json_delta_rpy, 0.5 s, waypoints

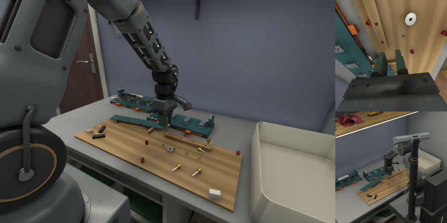R 479 -38 94, 1 0 -100, -100 6 -1, 23. Base. Camera 11 -287 377, 81 42 -41, 46 -89 1

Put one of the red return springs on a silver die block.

{"arm": {"position": {"x": -64.2, "y": 42.0, "z": -28.6}, "rotation": {"roll": 0.2, "pitch": 0.5, "yaw": 0.0}}}
